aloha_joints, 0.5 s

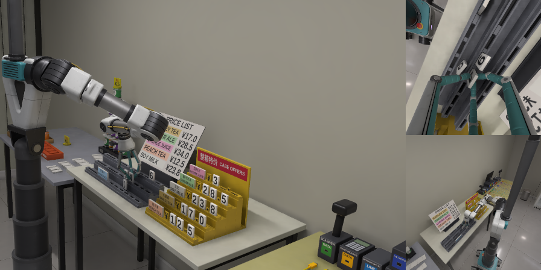R joints 52 49 -91 126 40 -84 97, 448 -157 83, 20 -5 -98, 95 -25 21, 11, tips 0 -15 199, 9 5 199, -9 5 199. Torso joints 524. Base. Camera -898 -1525 774, 79 56 -24, 59 -80 6
[0.912, 0.848, -1.581, 2.207, 0.699, -1.463, 1.690, 0.06, 0.000, -0.015, 0.199, 0.009, 0.005, 0.199, -0.009, 0.005, 0.199, 0.524, 0.000, 0.000, 0.000]

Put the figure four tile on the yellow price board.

[1.004, 0.936, -1.517, 2.329, 0.833, -1.533, 1.666, 0.00, 0.000, -0.015, 0.199, 0.002, 0.001, 0.200, -0.002, 0.001, 0.200, 0.524, 0.000, 0.000, 0.000]
